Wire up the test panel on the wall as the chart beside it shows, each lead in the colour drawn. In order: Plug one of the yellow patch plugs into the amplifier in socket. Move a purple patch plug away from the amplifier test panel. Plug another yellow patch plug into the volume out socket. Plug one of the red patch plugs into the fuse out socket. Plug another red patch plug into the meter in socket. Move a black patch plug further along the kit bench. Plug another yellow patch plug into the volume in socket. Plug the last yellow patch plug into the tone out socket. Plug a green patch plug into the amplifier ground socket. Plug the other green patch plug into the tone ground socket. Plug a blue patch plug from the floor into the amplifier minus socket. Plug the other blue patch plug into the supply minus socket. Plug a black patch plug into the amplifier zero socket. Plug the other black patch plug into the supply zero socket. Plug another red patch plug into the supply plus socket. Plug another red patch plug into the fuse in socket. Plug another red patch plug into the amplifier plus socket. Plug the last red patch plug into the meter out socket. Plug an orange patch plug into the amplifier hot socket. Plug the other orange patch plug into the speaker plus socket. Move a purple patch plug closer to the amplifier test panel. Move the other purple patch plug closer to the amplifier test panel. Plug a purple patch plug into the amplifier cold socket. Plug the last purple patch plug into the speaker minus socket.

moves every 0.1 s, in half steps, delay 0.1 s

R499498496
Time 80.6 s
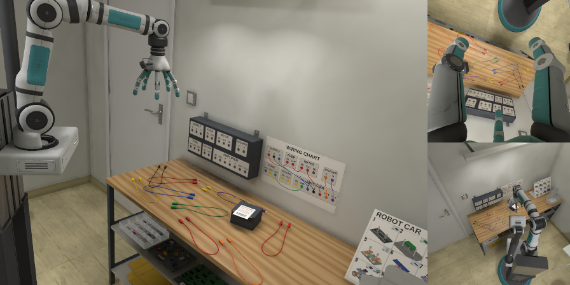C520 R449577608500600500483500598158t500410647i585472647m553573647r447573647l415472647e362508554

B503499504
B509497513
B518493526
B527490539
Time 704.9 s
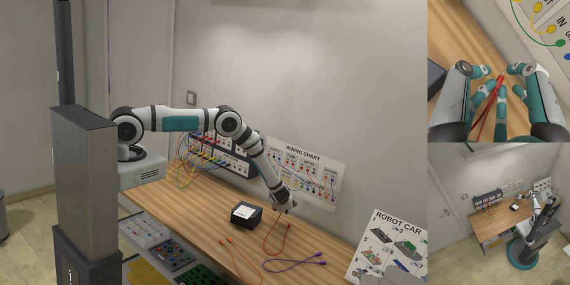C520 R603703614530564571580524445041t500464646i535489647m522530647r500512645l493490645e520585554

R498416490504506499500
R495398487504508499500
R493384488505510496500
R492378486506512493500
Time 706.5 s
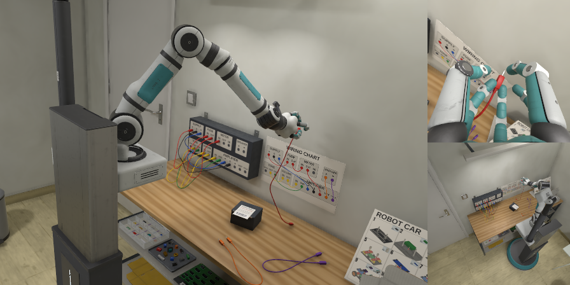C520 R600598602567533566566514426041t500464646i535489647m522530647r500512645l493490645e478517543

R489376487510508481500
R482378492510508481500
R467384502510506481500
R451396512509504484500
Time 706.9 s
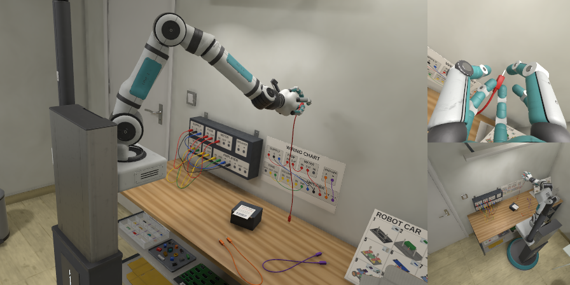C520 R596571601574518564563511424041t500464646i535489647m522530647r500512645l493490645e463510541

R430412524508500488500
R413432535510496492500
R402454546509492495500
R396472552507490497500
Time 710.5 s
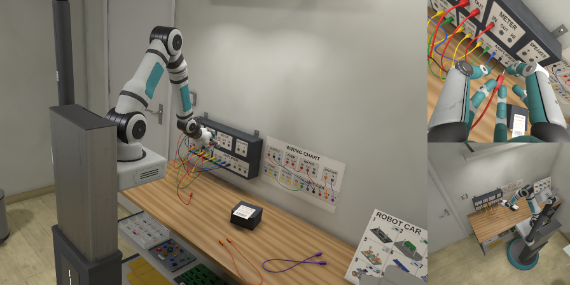C520 R514660662548564560559526424041t500464646i535489647m522530647r500512645l493490645e463528586

R535608502489512506500
R536598506491510504500
R540576515493508503500
R543554524496506501500
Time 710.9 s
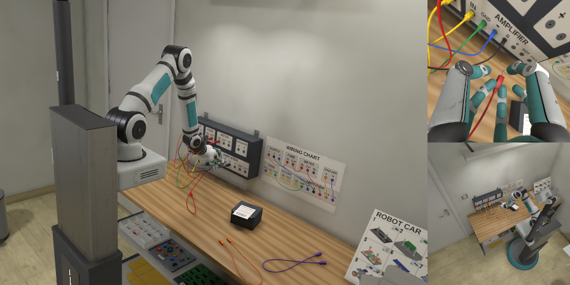C520 R522682664551570550552522417041t500464646i535489647m522530647r500512645l493490645e471544598

R547532534498504501500
R547516540
R543508541
R539506535
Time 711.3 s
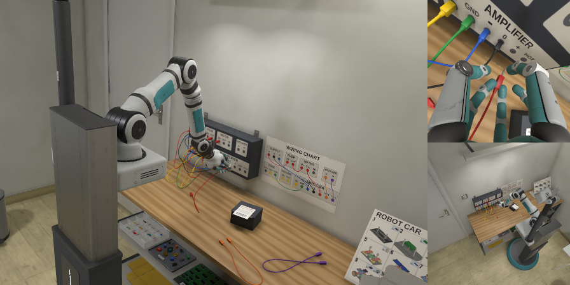C520 R532688673551571549550521416041t500464646i535489647m522530647r500512645l493490645e475554602

R529502525
R519500516
R508500505
hold
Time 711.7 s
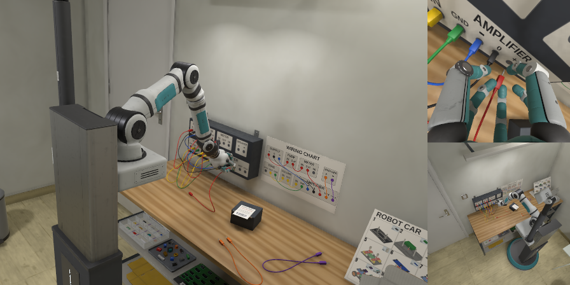C520 R537689678551571549550521416041t500464646i535489647m522530647r500512645l493490645e477557603

hold
hold
hold
R500496496
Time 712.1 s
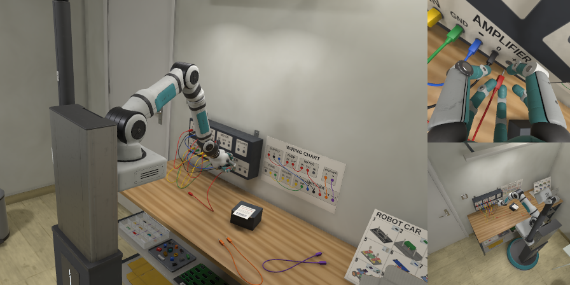C520 R537689678551571549550521416041t500464646i535489647m522530647r500512645l493490645e477557603

R502498495
hold
hold
hold
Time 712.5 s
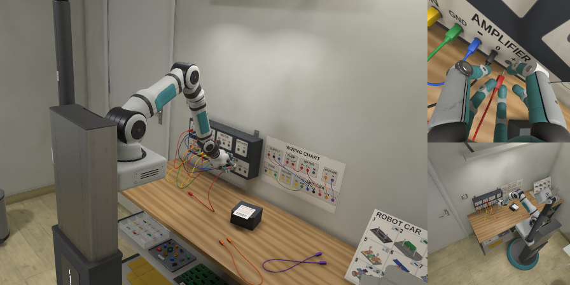C520 R537689677551571549550521416041t500464646i535489647m522530647r500512645l493490645e477557602

hold
hold
hold
Rt500491500i494502499
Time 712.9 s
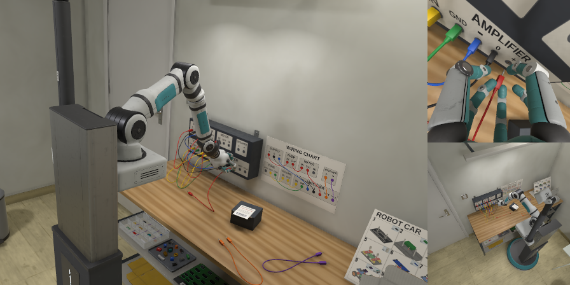C520 R537689678551571549550521416041t500464646i535489647m522530647r500512645l493490645e477557602

Rt500483500i488504499
Ri489503500
hold
hold
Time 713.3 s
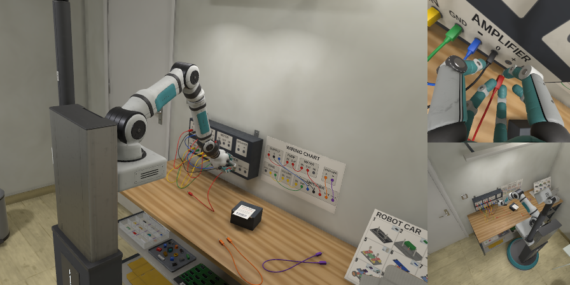C520 R537689678551571549550521416051t500448646i525492647m522530647r500512645l493490645e477557602

hold
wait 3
R505494502
R509492507
R510494509
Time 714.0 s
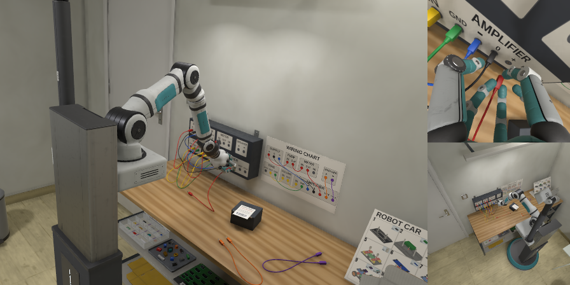C520 R538689678551571549550521416052t500447646i524492647m522530647r500512645l493490645e478557602

R509496507501502502500
R508498503
R505498502
R504500500
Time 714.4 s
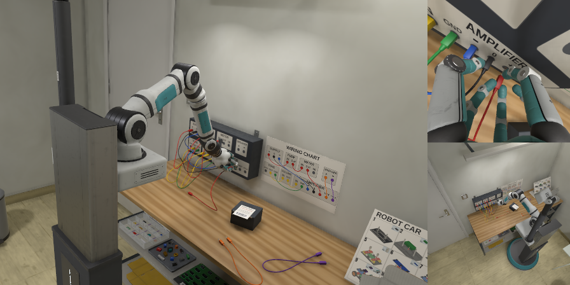C520 R540688680551571548549522416052t500447646i524492647m522530647r500512645l493490645e478558603

R504502499
R504502499
R504500500
R505496502
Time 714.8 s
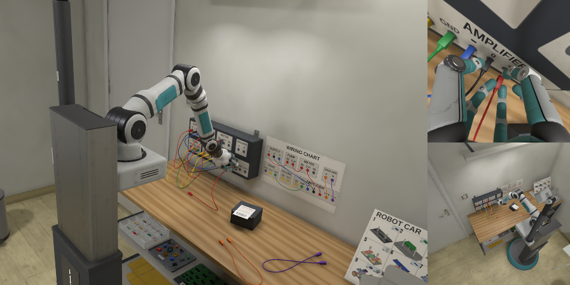C520 R541689681551571548549522416052t500447646i524492647m522530647r500512645l493490645e478560603

hold
R502496499
hold
hold
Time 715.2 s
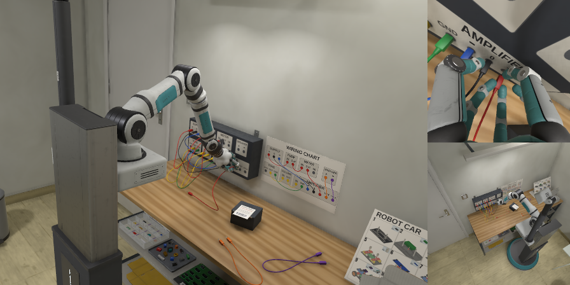C520 R541689682551571548549522416052t500447646i524492647m522530647r500512646l493491645e479560603

R500498496506500493500
R500498496510500488500
R499498496512500487500
R499496498513500489500
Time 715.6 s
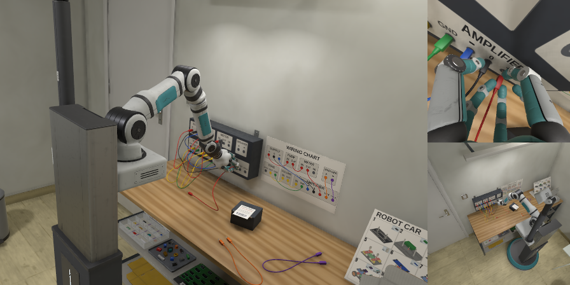C520 R542689681556564553551524417052t500447646i524492647m522530647r500512646l492491646e478561604

R500496500510500492500
R505496502
R508496505
R509494507
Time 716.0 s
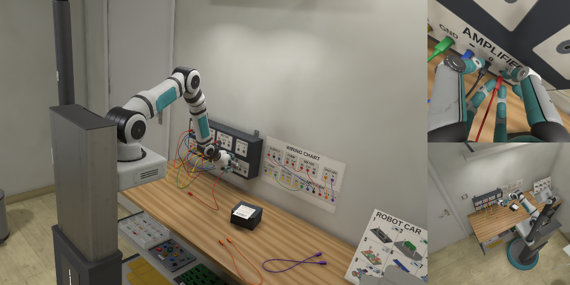C520 R542689682558560555552525418052t500447646i524492647m522530647r499513646l492491646e479562604

R508494505
hold
hold
hold
hold
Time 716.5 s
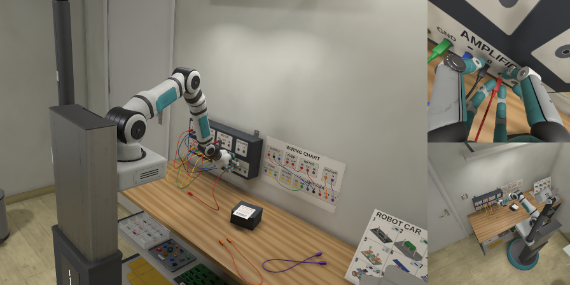C520 R543688683558560555552525418052t500447646i524492647m522530647r499513646l492491646e479563604

Rr501488495l509509494
Rr505480487l517512487
hold
Rr503481489l513513489
Rr499483492l509514491
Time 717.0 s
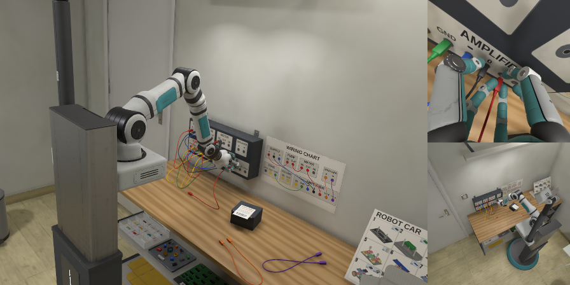C520 R543688683558560555552525418051t500447646i524492647m522530647r503511643l497490643e479563604

Rr498483492l508515492
hold
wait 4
R502498499506500493500
R502500499510500488500
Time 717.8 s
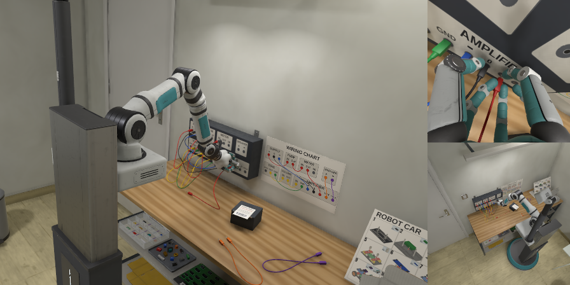C520 R543688683558559556552525418051t500447646i524492647m522530647r503511643l496490643e479563604

R501502497512500487500
R501500497514500486500
R501500497514500486500
R501500497513500489500
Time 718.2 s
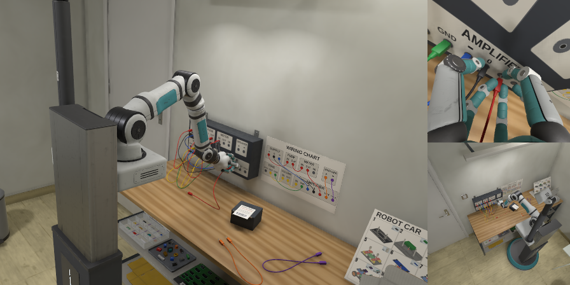C520 R543689683563548561555528421051t500447646i524492647m522530647r503511643l496490643e479568606

R503498501508500493500
R505498502
R508496503
R510496505
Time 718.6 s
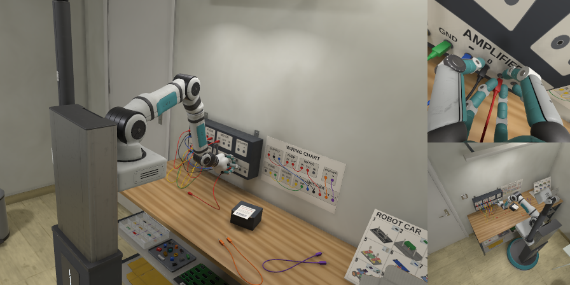C520 R543689683565543563556529422051t500447646i524492647m522530647r504511643l496490643e479570607

R510496505
hold
hold
hold
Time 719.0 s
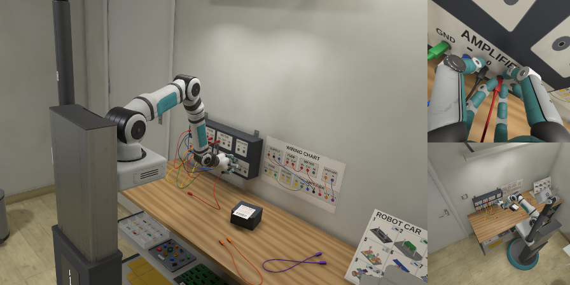C520 R543689683565543563556529422051t500447646i524492647m522530647r504511643l496490643e479570607

hold
Rt500511501i498501500m494492500r496501500l496502500
Rt500523502m492489500r494509501l490497501
Rt500523502r494509501l490497501
Rt500521499i499500500r494509500l490496500
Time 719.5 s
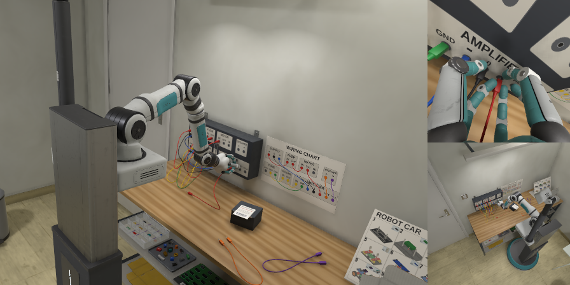C520 R544689684565542563556529422038t500462648i521493647m516523647r500515643l491489643e479570607

Rr494509499l490496499
Rt500508498r496506500l493497500
Rt500502499i501500500m499499500r498503501l496499501
Ri502500501l499500501
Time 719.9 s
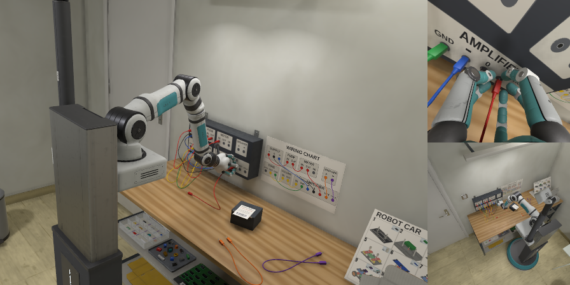C520 R544689684565542563556529422031t500478647i521493646m514519647r494524643l481485643e479570607

hold
Ri503500501r500499500
Ri503500501
Ri504500501
R499498498502500499500
R498500494504500494500
R494502489508498488500
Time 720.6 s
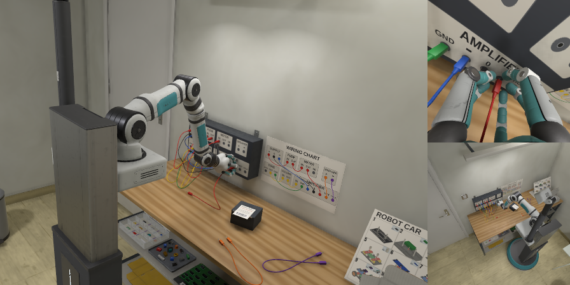C520 R544689684566540563556529423030t500478646i523493647m513518647r494524644l481485644e479571607

R491506488517498483500i500499500
R491508488522498479500i498500500r497497502l499504502
R492508490518498480500i497500499r495496502l499506502
R495504493513498484500r495496502l499506502
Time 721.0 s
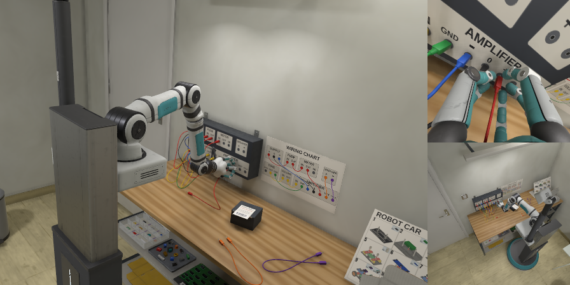C520 R542690682569522568562531428029t500478646i523493647m513518647r491522645l480488645e480580609

R498502494507500491500r496497501l499504501
Rr498498501l500503501
hold
R499496498
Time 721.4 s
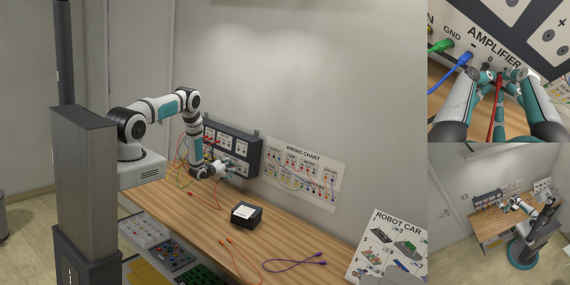C520 R542691682570517569563530428029t500478646i522493647m513518647r487519647l479493647e480584609

hold
hold
hold
Rt500502500i498501500m498498500r501497500l502501500
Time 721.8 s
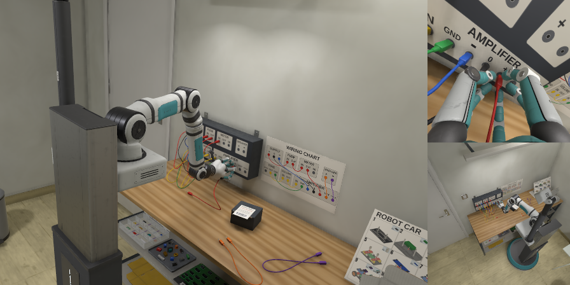C520 R542691682570517569563530428029t500478646i522493647m513518647r487519647l479493647e480583609

Rt500504500i495501500m497496500r502495500l505502500
Rt500504500m497496500r503495500
Rt500504500i495502500m497495500r503495500l505502500
Rt500504500i495502500m497495500r504495500l505502500
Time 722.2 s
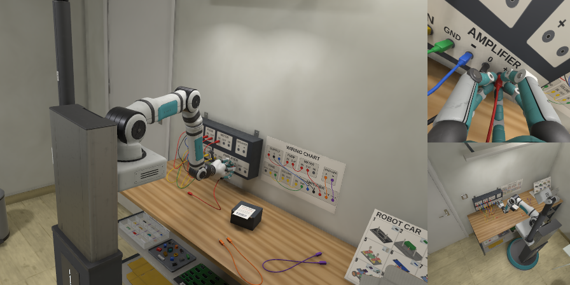C520 R542691682570517569563530428019t500482646i517494647m510514647r490514647l484495647e480583609

Rt500504500i495502500m497495500r504495500l505502500
Rt500504500i495502499m496495499r504495499l506502499
Rt500505500i495502500m496495499r500500499l502500499
Rt500505500i499500500m499499499l501500499
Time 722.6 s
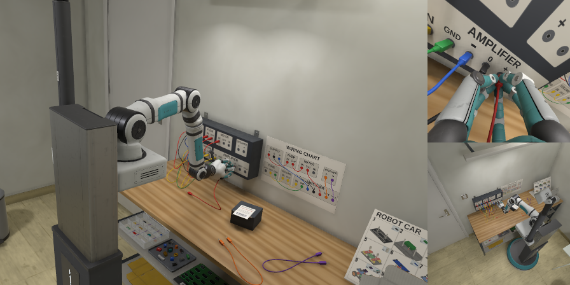C520 R542691682570518569563530428011t500486647i513496647m508510648r492511648l487496648e480583609

Rt500507495i487504492m492489492r509488492l514504492
Rt500517488i474508480m484477480r518475480l528509480
Rt500520485i470509476m481473475r521472475l532510475
R499498496m482475476r520475477l530510477
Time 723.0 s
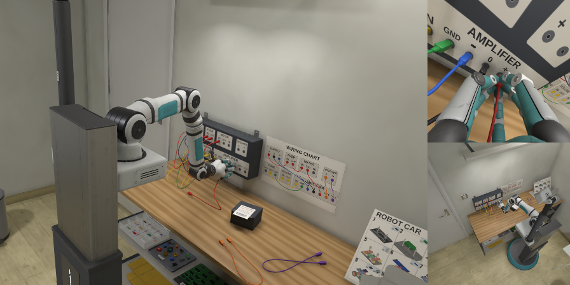C520 R542691682570517569563530428007t500488646i512496646m506509646r493508646l489497646e480583609

Ri471510477l529509478
Rt500521484i469511473m481473473r521474474l531510474
Rt500524482i465512469m479470469r523472470l534511470
Rt500526479i462512464m477468464r525469465l537511465
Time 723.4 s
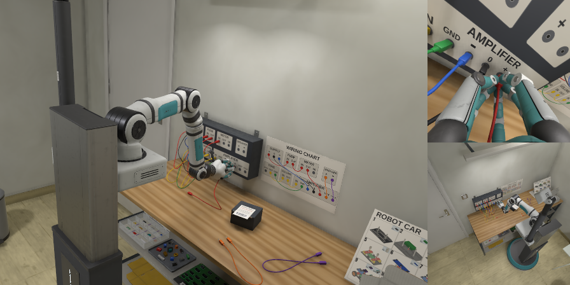C520 R542691682570517569563530428006t500488645i512496646m506509646r493508646l489497646e480583609

R501498497m477468463r525469464
R506498504
R512498510t500523483i466511470m480470469r523472470l533510471
R518498514t500520486i469510474m482473474r521475475l530509475
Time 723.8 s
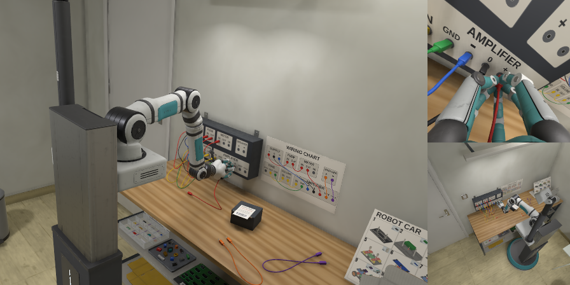C520 R542691682570518569563530428006t500489645i512497646m506509646r493508646l489497646e480584609

R522496518t500523483i466511470m480470469r524473470l534510471
R522496519t500526480i463512465m478468464r524469464l537511465
R519496516m477468464r525468463
hold
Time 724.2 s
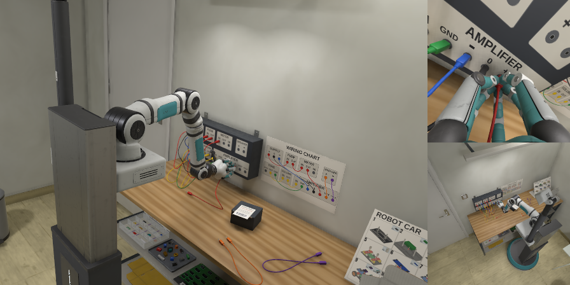C520 R543691683570518569563530428006t500489645i511497645m505509646r492508646l489497646e481585609

Rr525469464
hold
hold
hold
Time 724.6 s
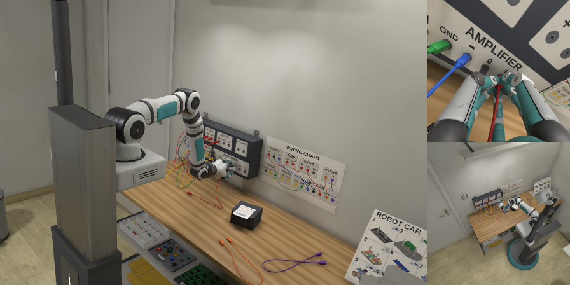C520 R543691683570518569563530428006t500489645i511497645m505509646r492508646l489497646e481585609

hold
hold
R514496510
R508496503
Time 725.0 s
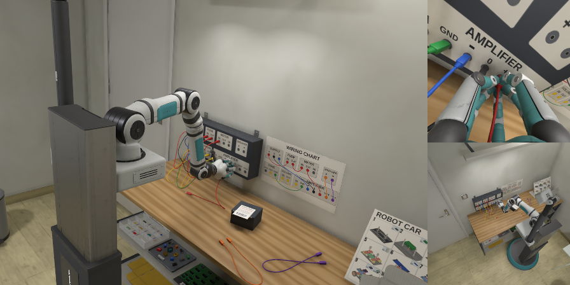C520 R543691683570518569563530428006t500489645i511497645m505509646r492507646l489497646e481585609

R502496499
R498496494
R497496493
Rt500524482i465511469m479469468r524471467l535511468
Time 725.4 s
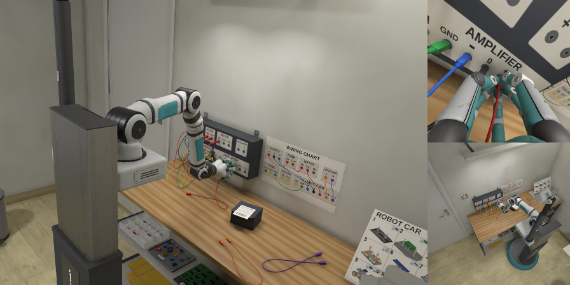C520 R543691683570517569563530428006t500489645i511497645m505509646r492507646l489497646e481584609

Rt500520486i470509476m483474475r521475474l530509475
Rt500522484i467510472m481471471r523472470l533510471
Rt500525481i464511467m479469466r524470466l536511467
Rt500520486i470509476m482474475r520475475l530510475
R499496496t500507496i489504493m493490493r508490493l511504493
Rt500499500i500500501m501500500r500501500l499500500
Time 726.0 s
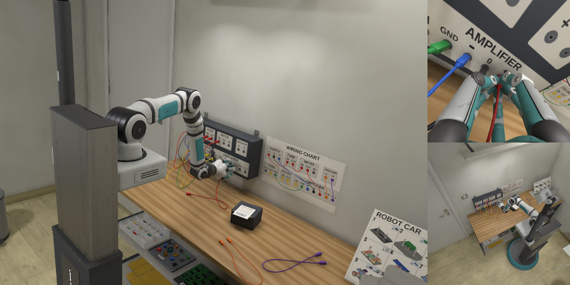C520 R543691683570517569563530429006t500489645i512497646m505509646r492508646l489497646e480584609

R501498497i501500500
R499498496t500500499m500500499r500500499
R485498482t500500499i500500499m500500499r500500499l500500499
R468496467t500498499i502499499m501502499r499501499l498499499
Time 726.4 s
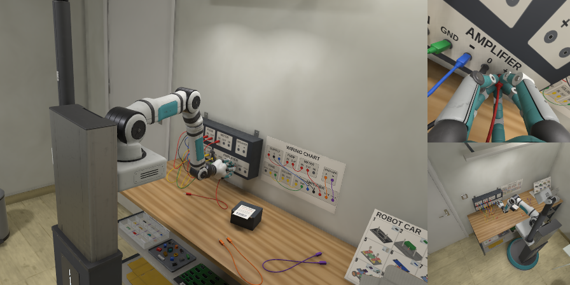C520 R543691682570517569563530428011t500486645i514496647m507511647r491510647l487496647e480583609

R454488451497500503500t500492500i506498499m505507499r496506499l493498499
R445478444493500509500t500488501i510496500m508509500r494510500l490497500
R443466445486500514500t500487502i512496501m509510501r493512501l488496501
R448460447483500517500t500491501m507508501r495509501l490497501
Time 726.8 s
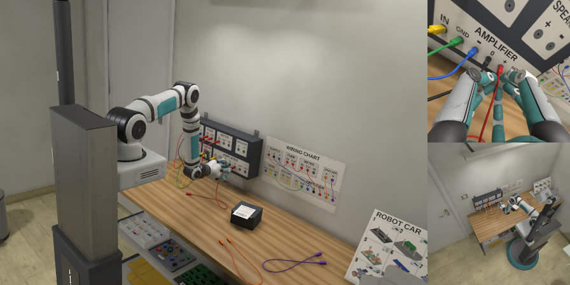C520 R532688672569524568562530427027t500477645i520494646m512517646r487516646l480494646e476571609

R460464455487500516500i506498501
R472474470489500511500l497499500
R485486484494500507500
Rr500501500
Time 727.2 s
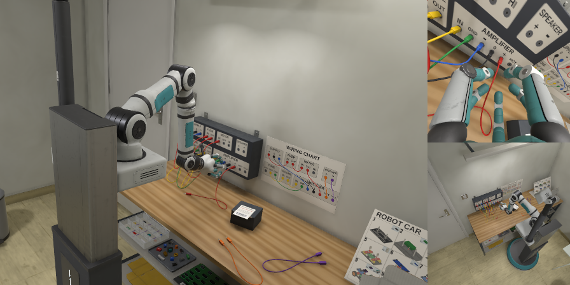C520 R524681664566537565559529424042t500471646i528491647m517524646r483523647l472491646e473558605

hold
hold
R485486489498492501500
R470472477497482503500
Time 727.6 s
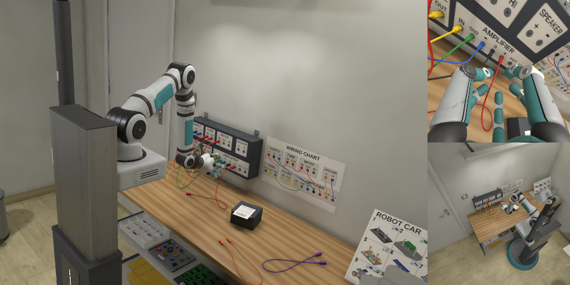C520 R523681663565538566559529425043t500471646i528491647m517524646r483524647l472491646e473556605

R452460465498472507500
R438454455498464511500
R427454448499458513500
R421458449499454515500
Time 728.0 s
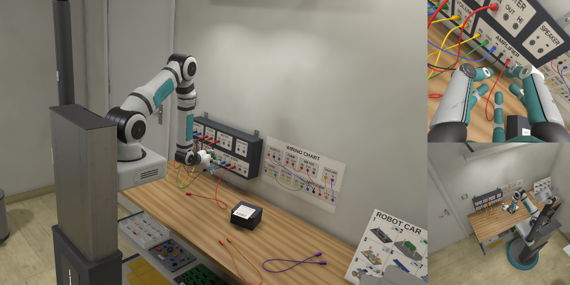C520 R511673656546543578573531439043t500470646i528491647m517524646r483524647l472491646e475543594

R423468454501454515500
R430478462503452514500
R437492470504450516500
R445502478503450514500
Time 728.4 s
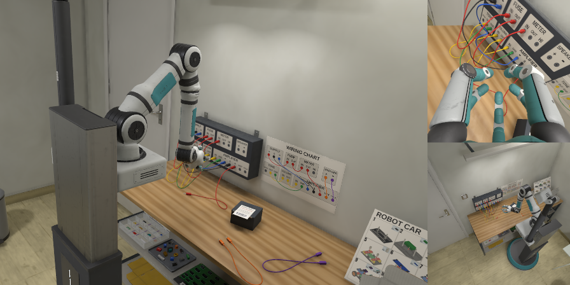C520 R493667647512545588586540468043t500470646i528491647m517524646r483524647l472491646e481537584

R454516485504448509500
R460526491503444507500
R470538499502440506500
R478548504502438499500
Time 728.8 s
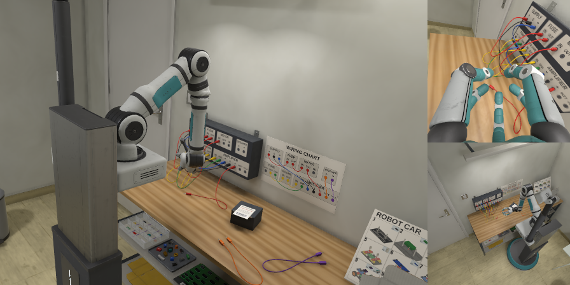C520 R482671645473543586588546504043t500470646i528491647m517524646r483524647l472491646e491545582

R486556508502438495500
R492562512501440491500
R496566517501440485500
R498568522501442480500
